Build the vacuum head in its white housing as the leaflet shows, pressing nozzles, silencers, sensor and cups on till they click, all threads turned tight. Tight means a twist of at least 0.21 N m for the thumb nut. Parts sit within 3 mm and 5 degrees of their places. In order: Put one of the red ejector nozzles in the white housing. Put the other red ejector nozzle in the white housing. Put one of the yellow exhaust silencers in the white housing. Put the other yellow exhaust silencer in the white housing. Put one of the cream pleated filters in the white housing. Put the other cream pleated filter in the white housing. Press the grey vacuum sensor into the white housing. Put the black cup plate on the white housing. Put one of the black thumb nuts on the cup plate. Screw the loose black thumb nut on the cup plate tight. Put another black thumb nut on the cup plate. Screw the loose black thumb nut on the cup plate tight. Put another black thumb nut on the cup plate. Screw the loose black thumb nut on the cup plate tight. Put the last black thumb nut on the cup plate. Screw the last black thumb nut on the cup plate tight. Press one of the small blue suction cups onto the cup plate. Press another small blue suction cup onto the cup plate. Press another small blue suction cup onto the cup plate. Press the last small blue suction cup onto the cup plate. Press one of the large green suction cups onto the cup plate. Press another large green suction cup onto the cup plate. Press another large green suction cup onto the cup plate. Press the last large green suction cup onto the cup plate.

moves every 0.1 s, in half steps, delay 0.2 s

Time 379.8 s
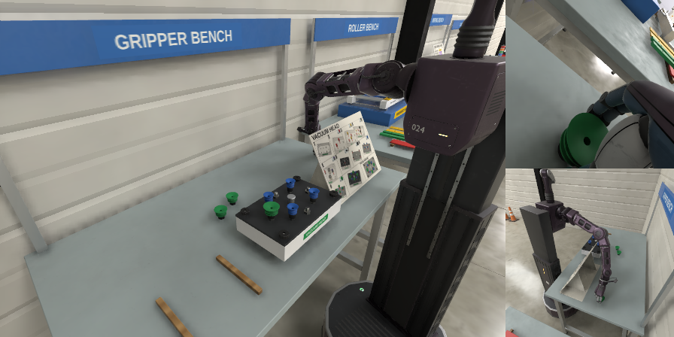C528 R585648575500600500575500566041t513511605i520567606m505564606r492533555l482533550e565551517

Rt500499500i500494500m500499500
Rt500503500i500498500m500497499
Rt500511499i500497499m500494498r500501499l500500499
R497484495500498500500m500495498r500500497l501500498e505482509
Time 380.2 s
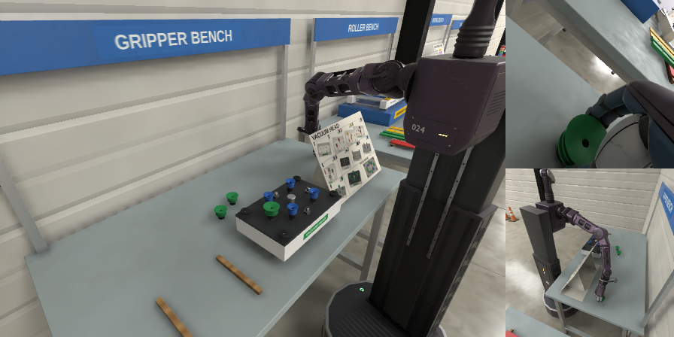C528 R585648575500600500575500566037t513511605i520561606m505560606r492533555l482533550e565551517

R494458494500496500500t501512498i499496499m500495498e509446515
R483432487499492498500t501512498i499495499m500493498r500500498l501501498e517414520
R463416478500486500500t501512498i499494499r500500498l501500498
R448410473500478500500t501514497i499492498m500491497r500500498e522390510
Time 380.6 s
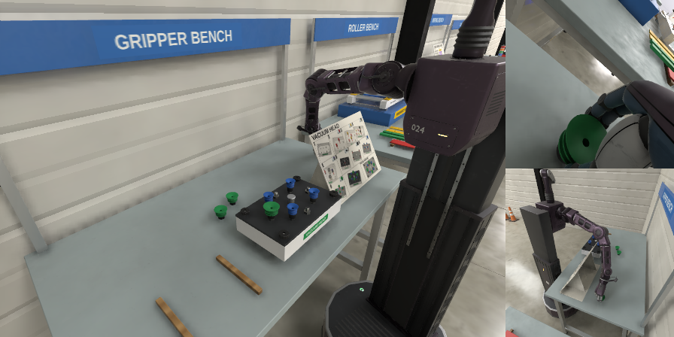C528 R585645575500600500574500567034t513514605i520561605m505560605r492533553l482533548e566546519

R438408470500474500500t501515497i499492498m500491497r500500498l500500498
R432410469500472500500t501516497i499492498m500491497r500500498l500500498
R429412468500470500500r500500498
R432412469500470500500t501518496i500491498m499490497r500501498l500500498
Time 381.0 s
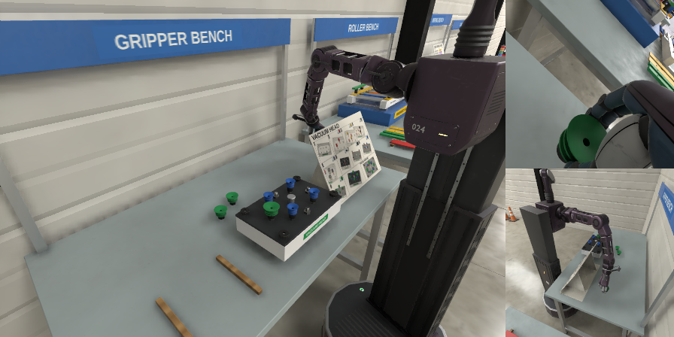C528 R575627571500600500565500576031t513516604i519560605m505558605r492533551l483533546e570524521

R432414469499472498500
R432414469497472499500
R431414467498470501500
R432416469498470501500r499501499l500501499
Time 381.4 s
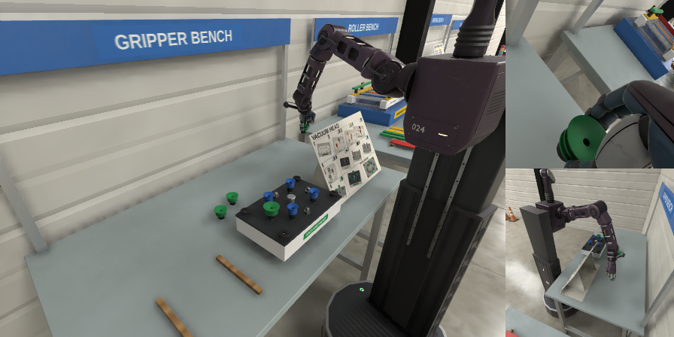C528 R559607565501600501545499589028t513517604i520558605m505557605r492534548l482533544e575504517

R432416469500472500500
R432414469500472500500e520462483
R432414469500472500500e526470489
R436422471498474501500e524480493
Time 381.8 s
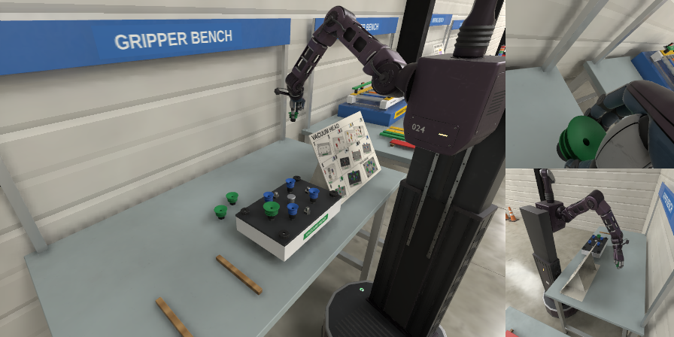C528 R546591559500600500528500596027t513518604i520558605m504556605r492535548l482534543e578495514

R446434476498478501500e515484493
R464454482500484500500
R482476490
hold
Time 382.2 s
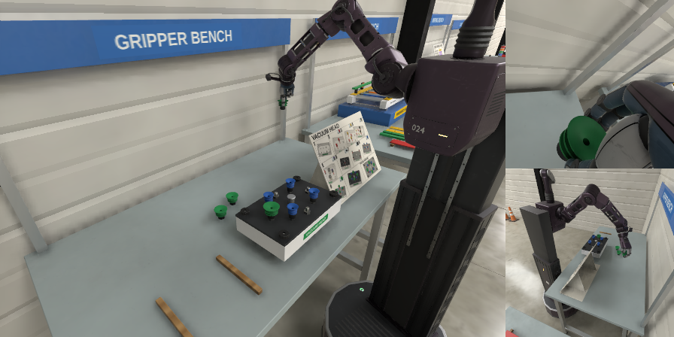C528 R533575554500600500510500600026t514518604i520558605m504556605r491535547l482534543e582490511

hold
hold
hold
Rt499515496r500501499l500501500
R499502498
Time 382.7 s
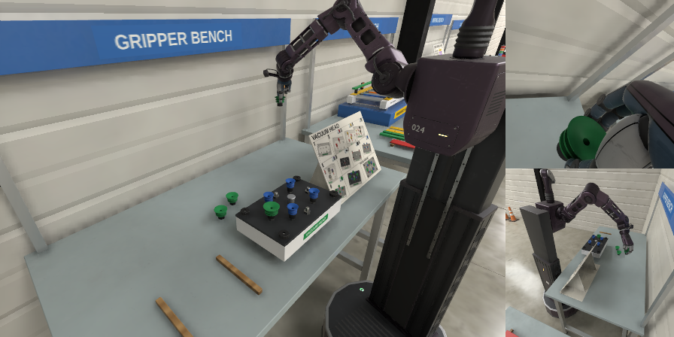C528 R531572553500600500506500600026t514518604i520558605m504556605r491535547l482534543e583489511

hold
hold
hold
hold
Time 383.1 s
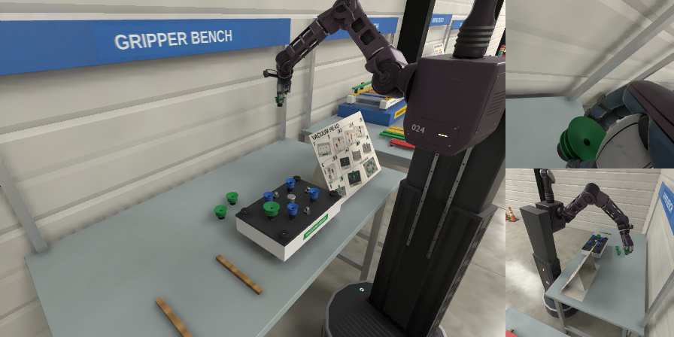C528 R531573553500600500506500600026t512518604i520557605m504556605r491536547l482535543e582489511

B501501499
B504504496
B509508492
B514512488
B519517484
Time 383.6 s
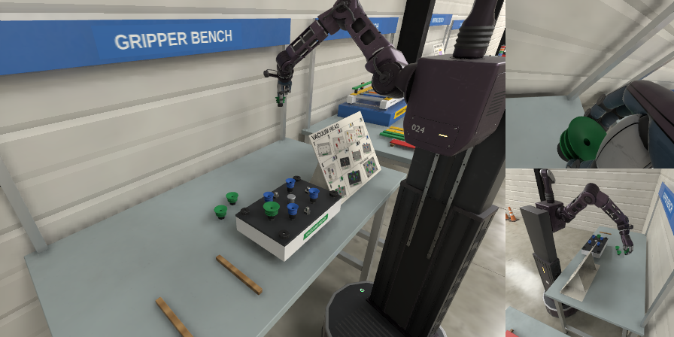C528 R532573553500600500507500600026t512518604i520557605m504556605r491536547l482535543e583489510

B524521480
B529525475
Rt501515496i498493498m501492497 B533528472
B537532468
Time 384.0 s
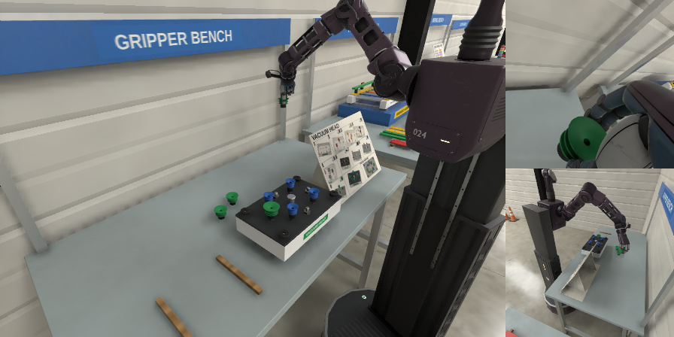C528 R535573547500600500513500599026t512518604i520557605m504556605r491536547l482535543e583489502

B541535465
B544538462
B547540460
B550542458
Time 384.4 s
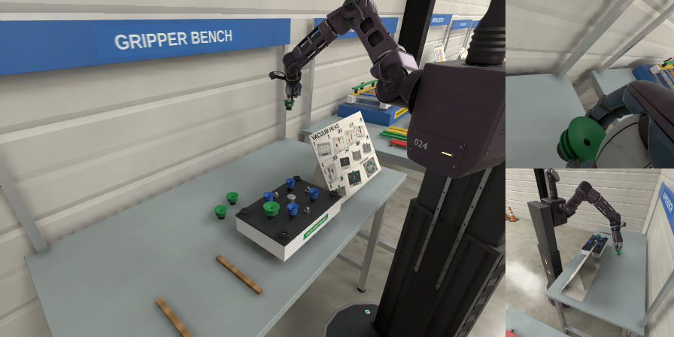C528 R540573536500600500523500597026t513518604i519557605m506556605r491536547l482535543e584489488

B552543456
B552544455
R500500500 B555546453
B555546453
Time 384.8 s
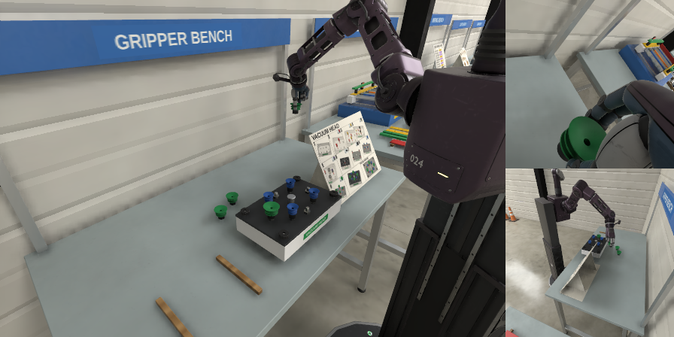C528 R546573519500600500537500593026t513518604i519557604m506556605r491536547l482535543e582489463

Rt501512498i500494499m499493498 B556546453
Rt501509498i500496499m499494498 B556546453
B555546454
Rt501510498 B552544455
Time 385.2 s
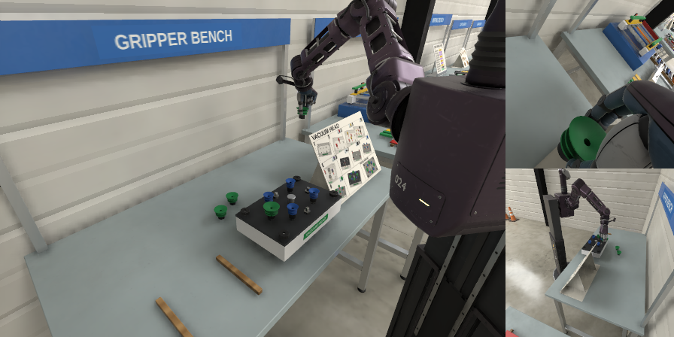C528 R549573502500600500550500587026t513518604i519557605m505556605r491536547l482535543e576489441

B550542457
B549541459
B546539461
B542536464
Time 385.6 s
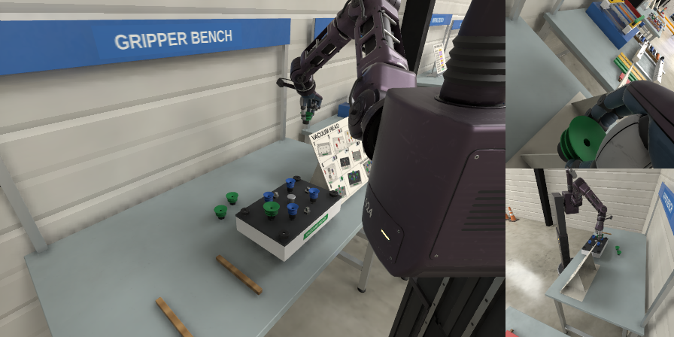C528 R550573488500600500560500580027t513517604i520558605m505556605r491536547l482535543e571489427

B539533467
B535530470
B531527473
B526523477
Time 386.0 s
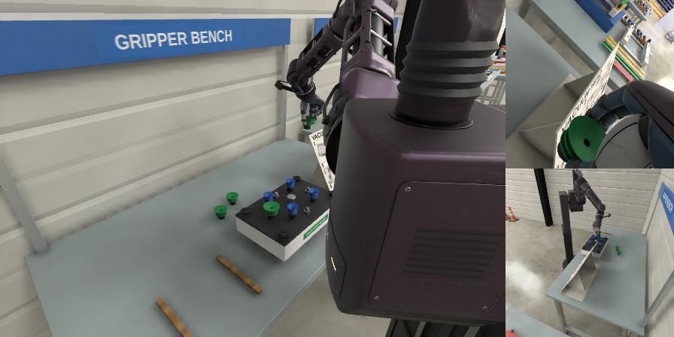C528 R548572475500600500568500573027t513517604i520558605m505556605r491536547l482535543e562489411

B522519481
B517515485
B512511489
B507506494
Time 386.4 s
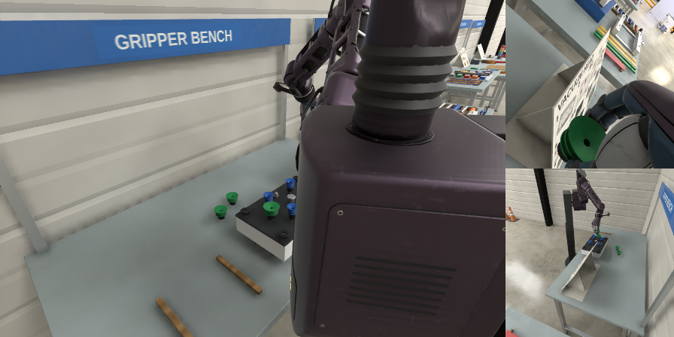C528 R547573466500600500573500568027t513517604i520558605m505556605r491536547l482535543e556489400

hold
hold
hold
hold
